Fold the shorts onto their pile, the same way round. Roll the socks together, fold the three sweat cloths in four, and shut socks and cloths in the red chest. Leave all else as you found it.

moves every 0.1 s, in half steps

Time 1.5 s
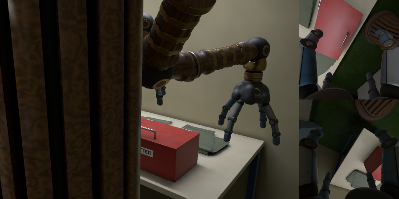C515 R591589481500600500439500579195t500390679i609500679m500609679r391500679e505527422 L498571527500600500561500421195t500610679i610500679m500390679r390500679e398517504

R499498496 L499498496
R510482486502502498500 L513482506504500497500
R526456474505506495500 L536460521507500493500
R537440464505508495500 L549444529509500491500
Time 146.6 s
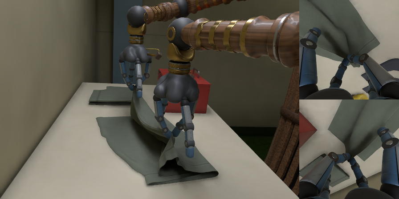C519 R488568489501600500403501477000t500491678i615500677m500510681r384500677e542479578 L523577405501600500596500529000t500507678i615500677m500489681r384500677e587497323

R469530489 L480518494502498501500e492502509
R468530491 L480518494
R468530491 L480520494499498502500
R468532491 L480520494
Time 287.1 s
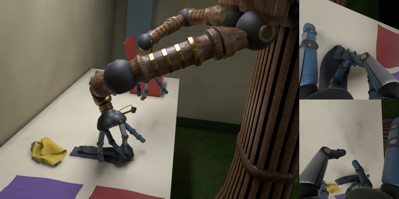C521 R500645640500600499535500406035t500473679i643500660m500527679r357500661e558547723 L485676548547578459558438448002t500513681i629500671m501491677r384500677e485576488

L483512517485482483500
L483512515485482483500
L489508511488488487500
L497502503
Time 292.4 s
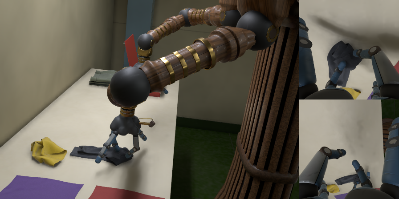C521 R500645640500600499535499406035t500473679i643500660m500527679r357500661e558547723 L486680550496600503578505437036t500529677i644500659m500473676r357500660e494572450

L503524499r497500498
L501522498
L501512498
L501506496m500496502
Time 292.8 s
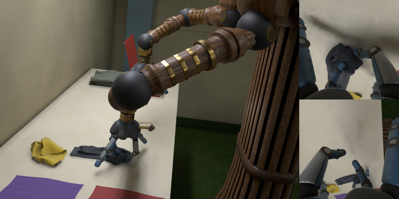C521 R500645640500600499535499406035t500473679i643500660m500527679r357500661e558547723 L486683550496600504578506437042t500533679i646500658m500471677r353500657e495574451

Lm500495503
Lm500494503
Lt500497500m500497503
L500504500t500494500m500501502
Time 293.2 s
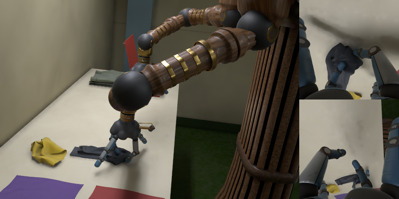C521 R500645640500600499535499406035t500473679i643500660m500527679r357500661e558547723 L486683550495600504578506437040t500531679i646500658m500471677r354500657e495574450

L497504501
L497504501t500494500m500501502
L497504501t500494500m500501502
L497504501t500494500m500501502
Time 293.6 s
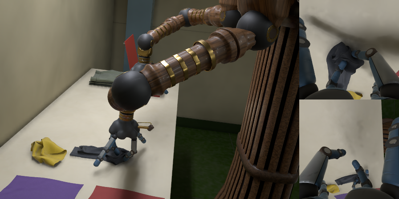C521 R500645640500600499535499406035t500473679i643500660m500527679r357500661e558547723 L485683551495600504577506437027t500524679i646500658m500477677r354500657e495574451

L497504501t500494499m500501502
L497504501t500494499m500500502
L497504501t500494500m500500503
L497504501m500500502
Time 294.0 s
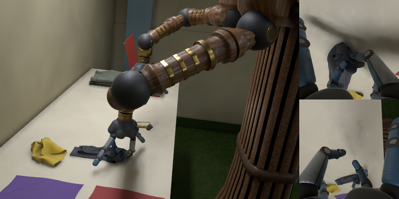C521 R500645640500600499535499406035t500473679i643500660m500527679r357500661e558547723 L483683552496600504578506437016t500517679i646500658m501482676r354500657e494575452

L497502501t500495500m499500503
L497504503t500494499m499500502
L497504503t500493499m499500502
L497504501t500493499m500500502
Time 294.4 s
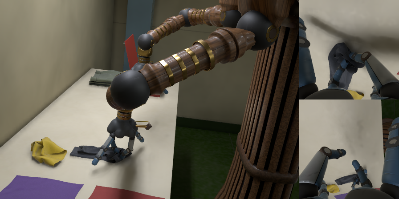C521 R500645640500600499535499406035t500473679i643500660m500527679r357500661e558547723 L482683552496600503578505437008t500514680i646500658m500486676r354500657e494575453

L497504501t500498499m500500503
L497504501m500501502
Lt500491496i499500501m500502499
L501504498t500482491i496500504m500512492r504500503
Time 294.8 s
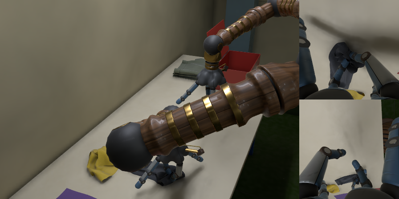C528 R562670556500600499497499400035t500473679i643500660m500527679r357500661e648573610 L512708482497600505548505412006t500513681i646500658m500488677r354500657e485600386

Lt500475485i493500506m500521484r508500507
Lt500475484i492500507m500525483
Li492500506r508500506
Li492500506m500524484r508500506
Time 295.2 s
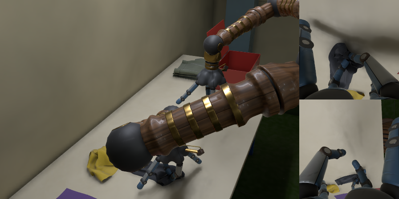C528 R562670556500600499497499400035t500473679i643500660m500527679r357500661e648573610 L512709482498600505548505412003t500511680i637500666m500488676r363500665e485600386

Li492500506r508500506
Li492500505r508500505
Li493500505r508500505
Li497500502r504500502
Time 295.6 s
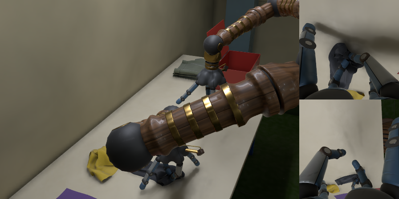C528 R562670556500600499497499400035t500473679i643500660m500527679r357500661e648573610 L512709482498600505548505412003t500511680i628500671m500488676r373500672e485600386

Li496500502r505500503
L500502498498500500500i501500499r505500503
L498496502490498496500r506500503
L496488506484496490500i506500496e493484544
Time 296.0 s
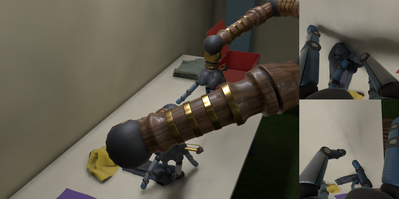C528 R562670556500600500497500400035t500473679i643500660m500527679r357500661e648573610 L512708482500600500548500412003t500511680i624500674m500488676r379500675e485599388

L494484508480496489500
L494482506480496489500r503500501
L496482506480494489500r504500501
L496482506480494489500
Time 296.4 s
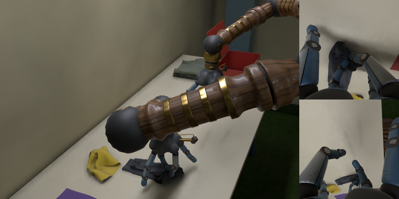C528 R562670556500600499497499400035t500473679i643500660m500527679r357500661e648572610 L511704484509598485551482416003t500511680i624500674m500489676r383500676e484596398

L494486506482492486500r503500501
L492492508482490486500
L492494508482488486500
L492494510482488486500
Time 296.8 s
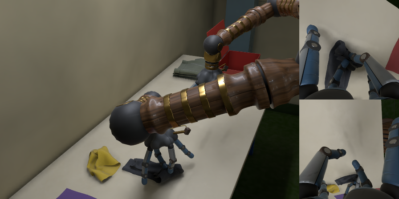C528 R562670556500600500497500400035t500473679i643500660m500527679r357500661e648572610 L510702485521594473555465424002t500511680i624500674m500489675r385500677e485597407

L492494508482488488500
L492494508482488488500
L492494508482488486500e513506552
L492496508484488486500
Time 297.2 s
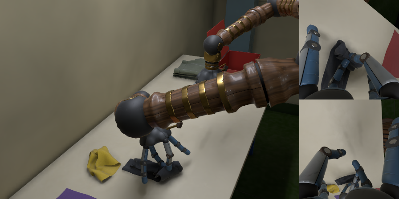C528 R562670556500600500497500400035t500473679i643500660m500527679r357500661e648572610 L508701488534586462557449435002t500511680i624500674m501489675r385500677e488599417

L488498510486486486500
L488502508488484486500
L488506508488482488500
L488506510488482488500
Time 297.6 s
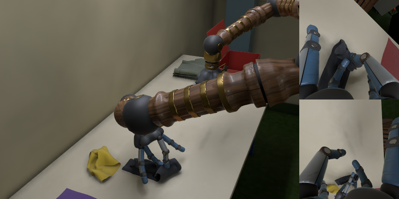C528 R562670556500600500497500400035t500473679i643500660m500527679r357500661e648572610 L506701490547578459559437448002t500511680i624500674m501490675r385500677e491602424

L488506508490482486500m499522485
L488506508490482486500
L488506508488482488500
L488504508490484490500
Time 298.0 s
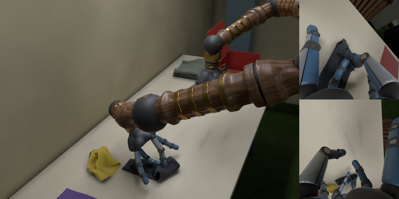C528 R562670556500600500497500400035t500473679i643500660m500527679r357500661e648572610 L503702493561569460558427463002t500511680i624500674m502490675r385500677e497607433

L494504504496492494500
hold
L502498496500500500500
hold
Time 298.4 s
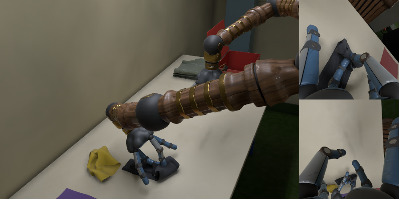C528 R562670556500600500497499400035t500473679i643500660m500527679r357500661e648572610 L503703493563567461557425465002t500512680i624500674m502490674r385500677e499608437

hold
hold
hold
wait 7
L490504504498500498500
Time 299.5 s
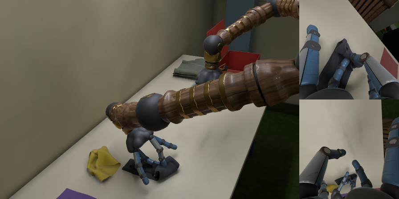C528 R562670556500600499497499400035t500473679i643500660m500527679r357500661e648573610 L503703493563567461557426465002t500512680i624500674m502490674r385500677e499608437

L484506508496500494500
L492502506
hold
hold
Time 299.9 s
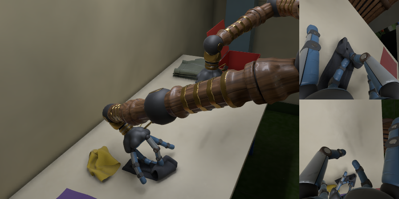C528 R562670556500600499497499400035t500473679i643500660m500527679r357500661e648572610 L500704495565564460555423467002t500512680i624500674m502490674r385500677e505609446

L504498494
hold
hold
L500492498t500479486i507500496m498519488r497500499
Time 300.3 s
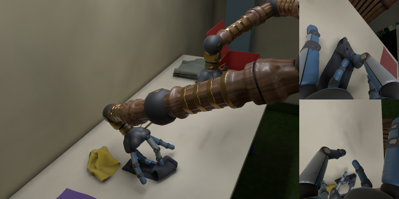C528 R562670556500600500497500400035t500473679i643500660m500527679r357500661e648572610 L500704495565564460555423466002t500512680i624500674m502490674r385500677e505609446

L498484500t500492493i509500494m498506496r486500493
L496482500502500504500t500510499i516500488m498491502r475500485
L496480500506500508500t500515500i514500490m498485504
L482470504512500518500t500513499m499483505r484500489e455468457
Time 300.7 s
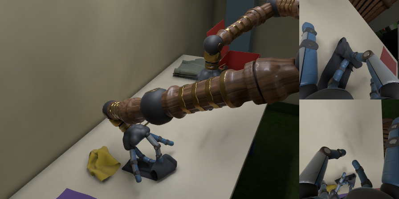C528 R562670556500600499497499400035t500473679i643500660m500527679r357500661e648573610 L499701496563567461557426465015t500519679i633500668m500484676r364500666e501607442

L472464513515500524500t500507500m500489504r490500492e455456453
L482474508510498516500t500501499i505500496m500497501e473472475
Lt500499500i505500495
L500498498502500500500i505500495
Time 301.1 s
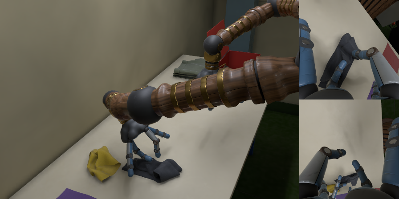C528 R562670556500600499497499400035t500473679i643500660m500527679r357500661e648573610 L495696498555577466565436460032t500526679i641500662m500474679r355500658e494600434

Li505500496
hold
Li505500496
Lt500502500i505500496m500498500
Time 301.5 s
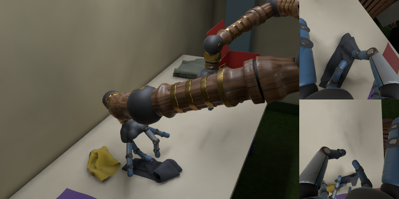C528 R562670556500600499497499400035t500473679i643500660m500527679r357500661e648572610 L495697498555577466565436460031t500525679i643500660m500475679r354500658e494600434

L508490494504498508500t500508500i503500497m500492500
L514478492510498518500t500509500m500491500
L514470488515496524500i502500498m500492500
L516470488515496524500
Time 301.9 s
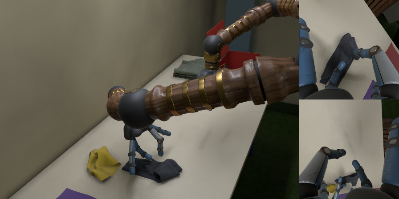C528 R562670556500600499497499400035t500473679i643500660m500527679r357500661e648572610 L497693498546584472573446457047t500533679i643500660m500467679r354500658e488596422

L518472488515496522500e474470441
L516472490515496522500
L516484486515496524500
L516498482515496526500
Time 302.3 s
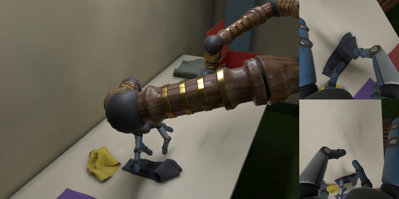C528 R562670556500600499497499400035t500473679i643500660m500527679r357500661e648572610 L500689496529594483582466454049t500534679i644500659m500465679r354500658e483590408

L515506478517496528500
L515508478517496530500e491486454
L515508478517496530500e493486462
L515508480515496528500e495492466
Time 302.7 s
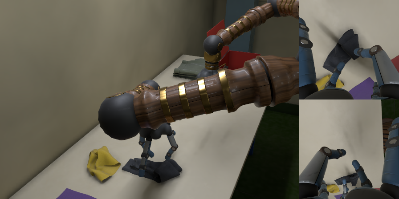C528 R562670556500600499497499400035t500473679i643500660m500527679r357500661e648572610 L502691492508600495589491455049t500534679i644500659m500465679r354500658e481587398

L512504486510498518500e497496478
hold
hold
hold
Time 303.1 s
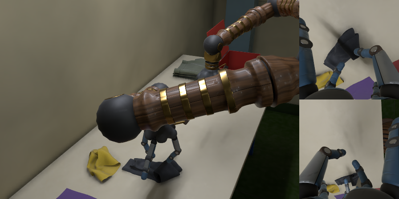C528 R562670556500600499497499400035t500473679i643500660m500527679r357500661e648573610 L503692490500600500589500455049t500534679i644500659m500465679r354500658e481586395

L512514492502504502500t500502500m500498500
L526528485502508504500t500503500m500497500
L530534483502508506500
L530534485504508506500
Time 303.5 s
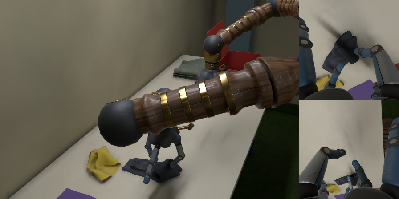C528 R562670556500600499497499400035t500473679i643500660m500527679r357500661e648573610 L507697489497600501587503451054t500537679i644500659m500463679r354500658e481589394

L530534485504510504500
L526532485504510504500e506516502
L516530492e504512506
L506526496
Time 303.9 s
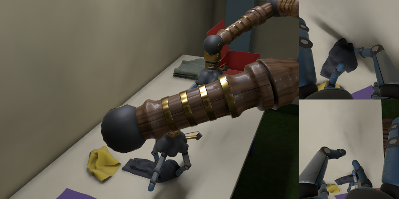C528 R562670556500600499497499400035t500473679i643500660m500527679r357500661e648573610 L512704486494600504584507446055t500537679i644500659m500462679r354500658e483593394

L502524498
L502522496500500500500
L502512496
hold
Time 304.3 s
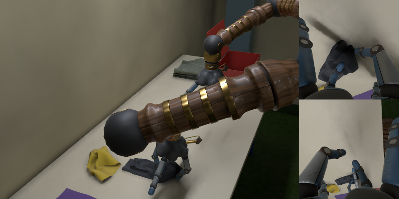C528 R562670556500600499497499400035t500473679i643500660m500527679r357500661e648573610 L512708487494600504584507446055t500537679i644500659m500463678r354500658e484596394

hold
hold
L498502498t500498500i502500498m500501501
L496502500t500496501m500504501
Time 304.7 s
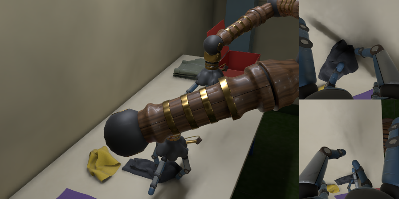C528 R562670556500600499497499400035t500473679i643500660m500527679r357500661e648573610 L512708487494600504584507446053t500536679i644500659m500464678r354500658e484596394

L496502500
L496502500t500495500m500503501
L496502500t500494500m500504501
L496502500t500494500m500504501
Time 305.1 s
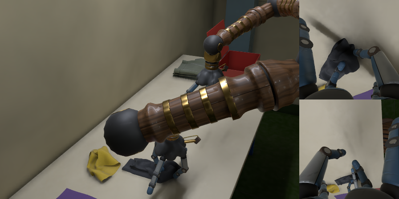C528 R562670556500600499497499400035t500473679i643500660m500527679r357500661e648573610 L511708487494600504584507446041t500530679i643500660m500469678r354500658e484596395

L496502500t500494500m500503501
L496502500t500494500m500504501
L496502500t500494500m500504501
L496502502t500494500m500503501
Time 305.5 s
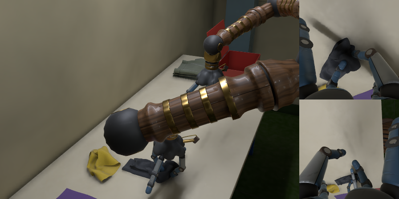C528 R562670556500600499497499400035t500473679i643500660m500527679r357500661e648573610 L509708488494600504584507446028t500523680i643500660m500475678r354500658e483596395

L496502502t500494499m500504500
L496502500t500493499m500504500
L496502500t500494499m500503501
L496500500t500494500m500503501
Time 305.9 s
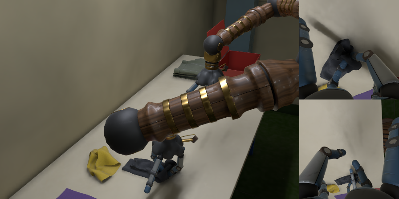C528 R562670556500600499497499400035t500473679i643500660m500527679r357500661e648573610 L508708489494600504584507446017t500517679i643500660m500480678r354500658e483595395

L496500500t500495500m500503501
L494502500t500494500m500503501
L494502502t500493499m500504501
L494502500t500493499m500504501
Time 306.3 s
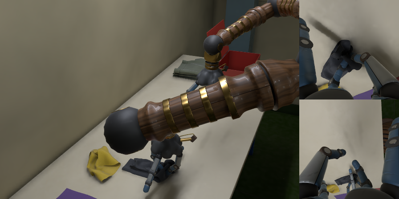C528 R562670556500600499497499400035t500473679i643500660m500527679r357500661e648573610 L507708490494600504584507446008t500512680i643500660m499484679r354500658e483595396

Lt500498499m501504501
L498502498t500496498m501501499
Lt500487493i501500499m501513493r503500503
Lt500478488i497500502m501523485r508500506
Lt500474484i493500506m501530479
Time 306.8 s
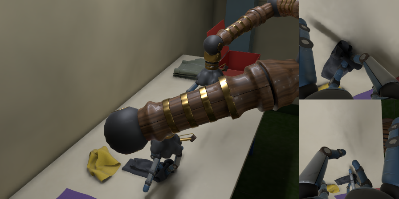C528 R562670556500600499497499400035t500473679i643500660m500527679r357500661e648573610 L507708490494600504584507446004t500510680i642500661m499486678r357500660e483595396

Lt500476484i492500506r508500506
Li494500505r508500506
Li495500504m501529480r508500505
Li494500504r508500505
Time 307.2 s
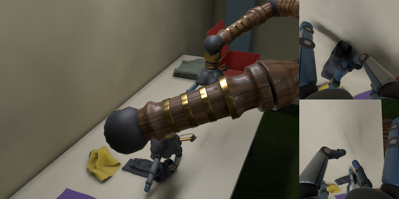C528 R562670556500600499497499400035t500473679i643500660m500527679r357500661e648573610 L507708490494600504584507446003t500509680i633500668m499487678r367500668e483595396

Li496500503r508500505
Li498500501r508500505
Lr508500505
L504498496498498498500r509500504
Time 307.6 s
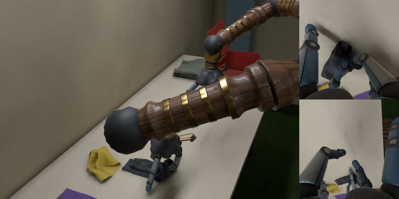C528 R562670556500600499497499400035t500473679i643500660m500527679r357500661e648573610 L507708490494600504584507446003t500509680i626500673m499487678r377500673e483595396

L510490492494496490500r508500504e498492510
L522488485492496488500e498492508
L537492479494498492500
L549498475498500494500
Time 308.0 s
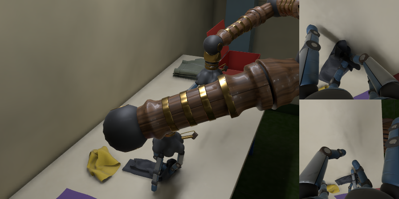C528 R562670556500600499497499400035t500473679i643500660m500527679r357500661e648572610 L512706487501600499585499448002t500509680i624500674m499487678r384500677e483594396

L549498473498500496500e502508494
L549498473498498496500e502504498
L549498475498498496500
L549500475498500494500
